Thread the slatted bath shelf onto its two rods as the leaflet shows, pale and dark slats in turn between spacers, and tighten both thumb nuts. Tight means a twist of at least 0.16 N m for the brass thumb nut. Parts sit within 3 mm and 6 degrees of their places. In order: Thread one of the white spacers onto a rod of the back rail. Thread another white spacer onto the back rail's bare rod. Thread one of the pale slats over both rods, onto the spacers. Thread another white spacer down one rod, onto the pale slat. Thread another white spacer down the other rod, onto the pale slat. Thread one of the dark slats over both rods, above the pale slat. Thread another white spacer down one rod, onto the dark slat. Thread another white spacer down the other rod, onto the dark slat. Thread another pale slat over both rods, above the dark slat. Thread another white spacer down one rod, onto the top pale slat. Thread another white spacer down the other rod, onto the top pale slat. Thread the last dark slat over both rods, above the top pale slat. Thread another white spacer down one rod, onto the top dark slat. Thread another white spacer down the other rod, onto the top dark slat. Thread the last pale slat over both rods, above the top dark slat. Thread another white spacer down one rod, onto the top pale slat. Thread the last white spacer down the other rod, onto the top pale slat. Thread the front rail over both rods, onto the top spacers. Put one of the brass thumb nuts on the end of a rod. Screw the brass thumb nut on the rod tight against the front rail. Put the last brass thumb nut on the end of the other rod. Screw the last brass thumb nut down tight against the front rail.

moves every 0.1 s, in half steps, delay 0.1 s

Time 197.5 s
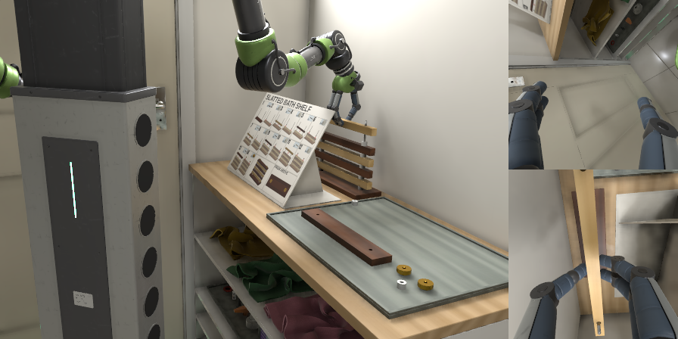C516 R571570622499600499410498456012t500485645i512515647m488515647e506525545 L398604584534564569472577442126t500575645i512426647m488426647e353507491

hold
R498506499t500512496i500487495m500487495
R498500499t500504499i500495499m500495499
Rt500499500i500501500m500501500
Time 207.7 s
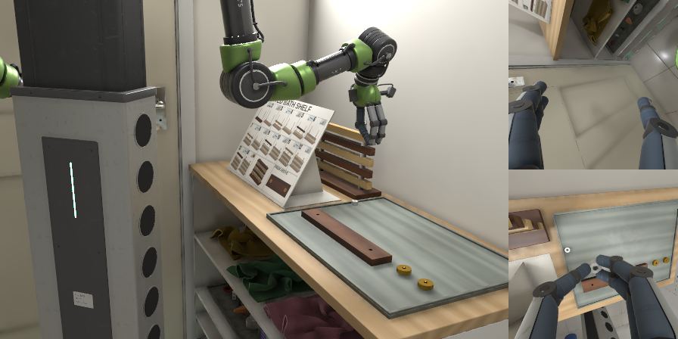C516 R578567561514597481528477407006t500488645i512513646m488511646e498531523 L398604584534564569472577442126t500575645i512426647m488426647e353507491

R516446625523584508500
R516454621523580504500
R516462609524574502500
R513472585521556500500
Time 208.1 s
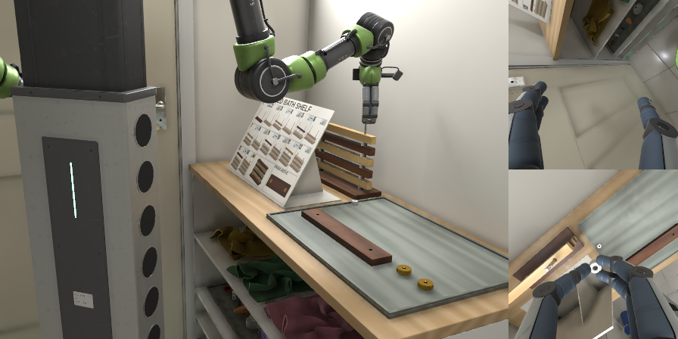C516 R581558582501599489481489402006t500488645i512513646m488510646e506529529 L398604584534564569472577442126t500575645i512426647m488426647e353507491

R509482559514540499500
R504488534510524499500
R502494522505516498500
R502494513504510497500
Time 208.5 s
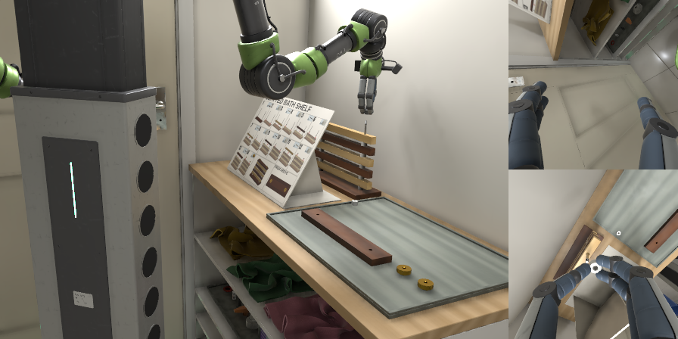C516 R582554594499600498455498411006t500488645i512513646m488510646e509528533 L398604584534564569472577442126t500575645i512426647m488426647e353507491

R500496512503508499500
hold
hold
hold
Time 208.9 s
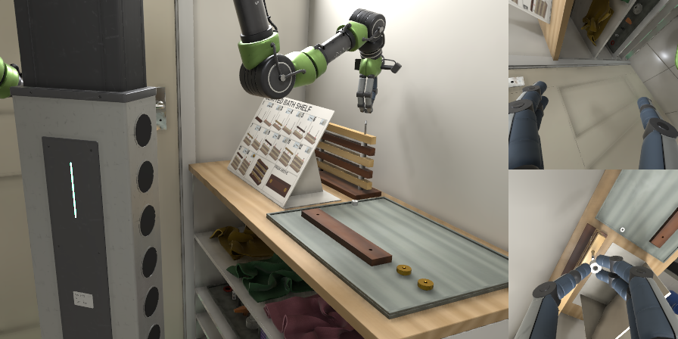C516 R583554597500600500450500413006t500488645i512513646m488510646e509527534 L398604584534564569472577442126t500575645i512426647m488426647e353507491

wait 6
R499498497
R497498496
hold
hold
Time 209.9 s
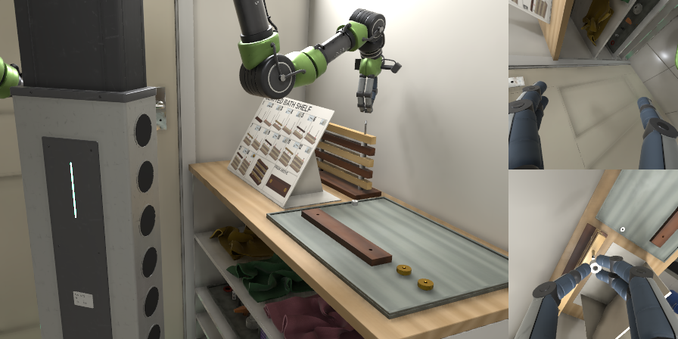C516 R583554597500600500450500413006t500488645i512513646m488510646e509527534 L398604584534564569472577442126t500575645i512426647m488426647e353507491

hold
R499514502
R499528506
R499534506
R499534502
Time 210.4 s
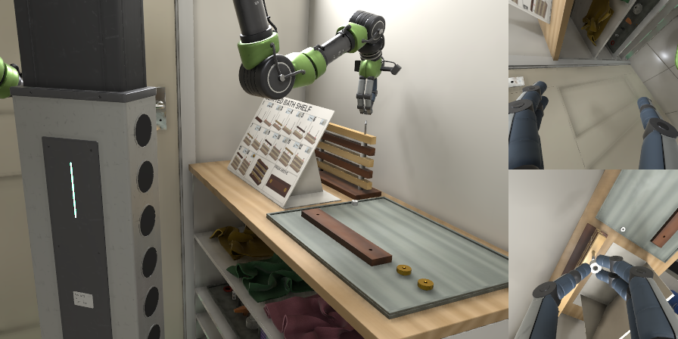C516 R583556597500600500450500413006t500488645i512513646m488510646e508528534 L398604584534564569472577442126t500575645i512426647m488426647e353507491

R498538499
R498546499
R498552499
R498550499
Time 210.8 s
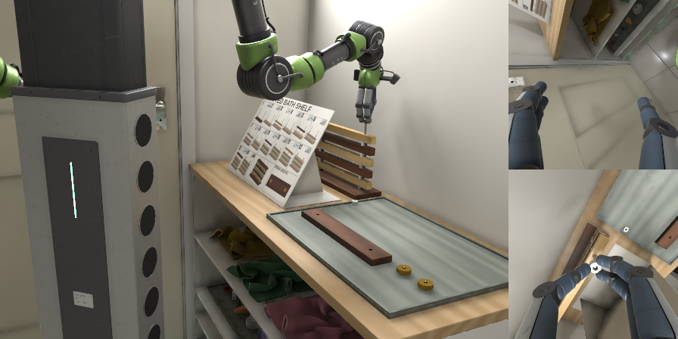C516 R583563597499600500450500413006t500488645i512513646m488510646e507528533 L398604584534564569472577442126t500575645i512426647m488426647e353507491

R498536499
Rt500505498i500494498m500496499
Rt500502499i500498499m500499499
Rt500499500i500501500m500501500
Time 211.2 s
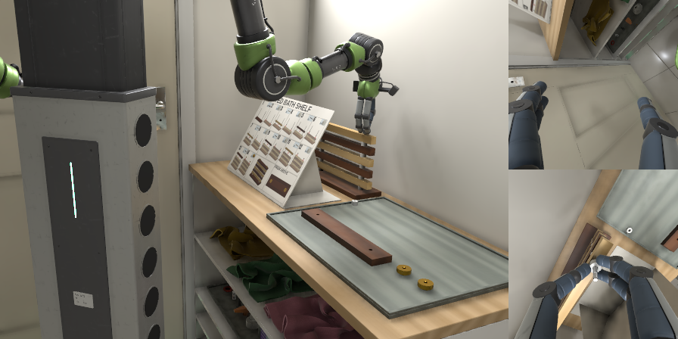C516 R583569597500600500450500413006t500488645i512513646m488510646e506528532 L398604584534564569472577442126t500575645i512426647m488426647e353507491

Rt500498500i500502500m500502500
Rt500497500i500503500m500503500
Rt500496500i500504500m500504500
Rt500493500i500507500m500508500
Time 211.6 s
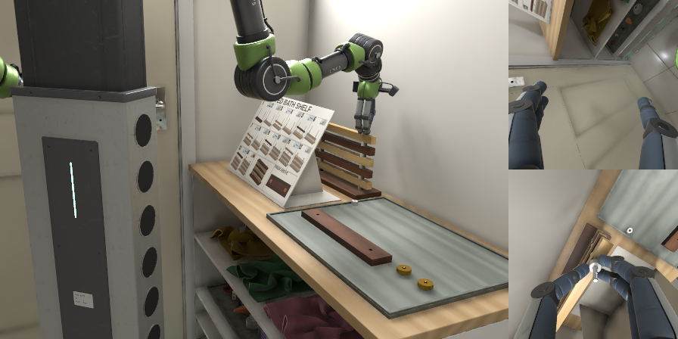C516 R583570597500600500450500413011t500486645i512515646m488513646e506529532 L398604584534564569472577442126t500575645i512426647m488426647e353507491

Ri500505500
hold
Rt500498500
hold
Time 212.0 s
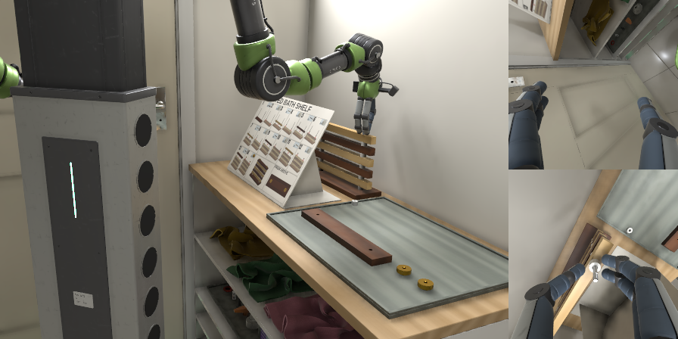C516 R583570597500600500450500413024t500479645i512521646m488520646e506529532 L398604584534564569472577442126t500575645i512426647m488426647e353507491

hold
R498468499
R498440495500502500500t500502500i500497500m500498500
R499424472501506498500i500498500
R499434443501512498500i500498500m500498500
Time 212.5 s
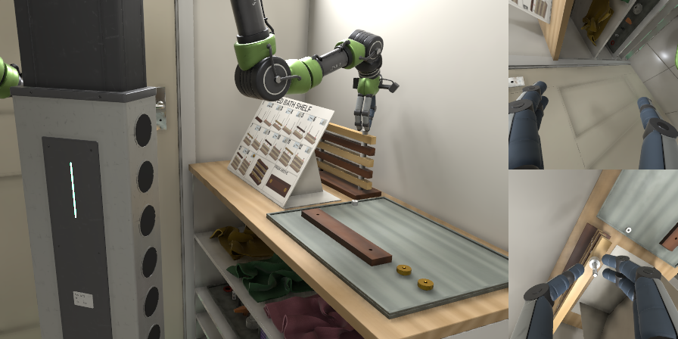C516 R583565597500600500450500413025t500479645i512520646m488520646e506528532 L398604584534564569472577442126t500575645i512426647m488426647e353507491

R491472416501518498500t500502500i500498500m500498500
R480516403501520498500t500499500i500501500m500501500
R465558410500518500500t500503499i500498499m500498499
R454584425500514500500t500500501i500500501m500500501
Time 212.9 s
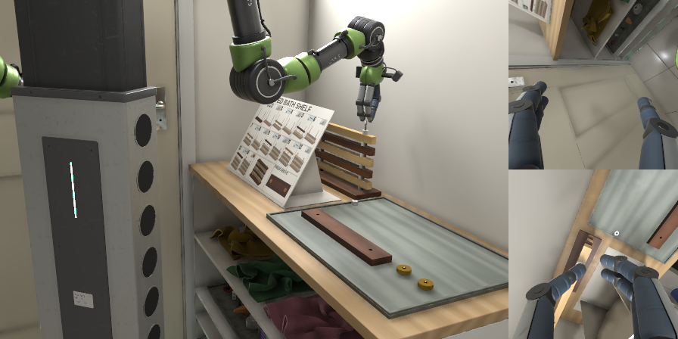C516 R582559586501600501443501418020t500481645i512518646m488518646e501530527 L398604584534564569472577442126t500575645i512426647m488426647e353507491

R452600437500512500500i500500501m500500501
R457608445500512500500t500499501
R471616450500514500500
R485620457498516499500
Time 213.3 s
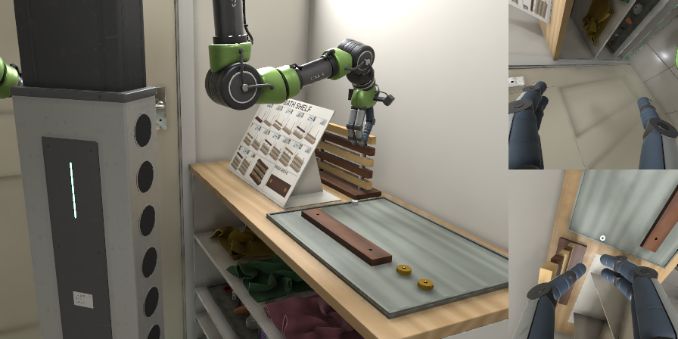C516 R575575574501600501436502423021t500481646i512518647m488518647e488532519 L398604584534564569472577442126t500575645i512426647m488426647e353507491

R496618470498514499500
R501610482497512501500
R502590492499508502500
R501564498500506500500
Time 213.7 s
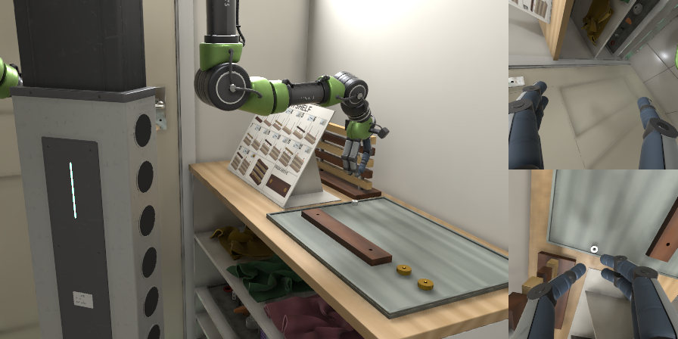C516 R573595568500600500430501429021t500481646i512519647m488518647e484532516 L398604584534564569472577442126t500575645i512426647m488426647e353507491

R500540500
R499524502
R499514502
hold
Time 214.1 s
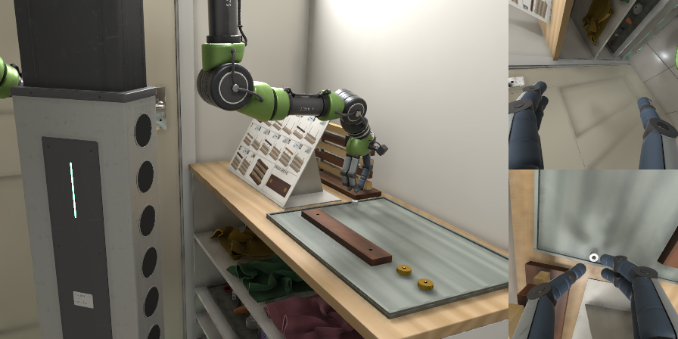C516 R573604568500600500428500431021t500481646i512519647m488518647e485532517 L398604584534564569472577442126t500575645i512426647m488426647e353507491

hold
hold
hold
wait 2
R501520498
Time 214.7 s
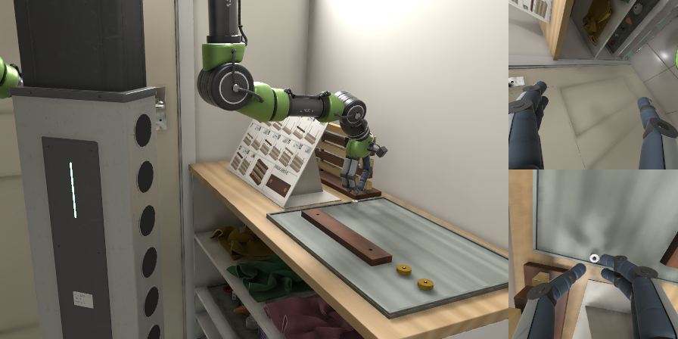C516 R573605568500600500428501430021t500481646i512519647m488518647e485532517 L398604584534564569472577442126t500575645i512426647m488426647e353507491

R501540498499502502500
R501552498
R500548500t500505500i500494500m500494500
R498532499t500506500
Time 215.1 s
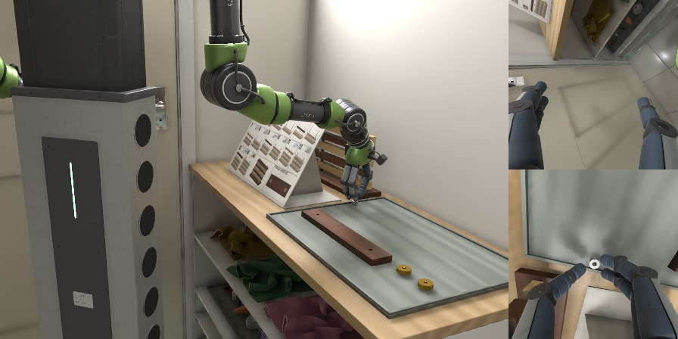C516 R574611568499600500428500431020t500481646i512518647m488518647e487532518 L398604584534564569472577442126t500575645i512426647m488426647e353507491

Rt500506499i500493499m500494499
R498504499t500506499i500493499m500493499
Rt500501500i500494500m500498500
Ri500498500
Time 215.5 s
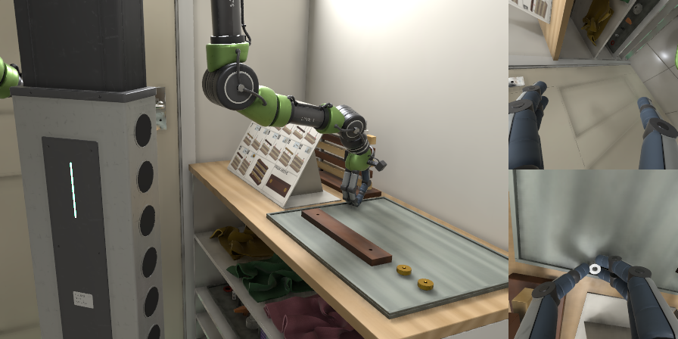C516 R573614568500600500428500431008t500487646i512511647m488513647e488532518 L398604584534564569472577442126t500575645i512426647m488426647e353507491

Rt500504498i500499499m500497498
Rt500507497i500498498m500495498
Rt500506497m500496498
Ri500497499m500495499
Rt500505499m500495498
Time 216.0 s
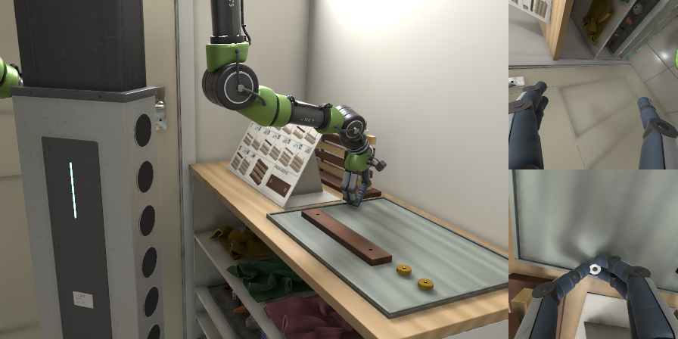C516 R573614568500600500428500431007t500487645i512510646m488513647e488532518 L398604584534564569472577442126t500575645i512426647m488426647e353507491

Rm500494498
hold
hold
hold
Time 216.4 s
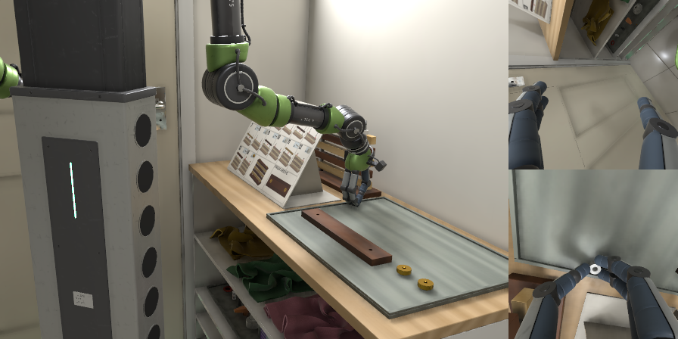C516 R573614568500600500428500431007t500487646i512510647m488513647e488532518 L398604584534564569472577442126t500575645i512426647m488426647e353507491

Rt500505498i500496499
R499500502
R501500503
hold
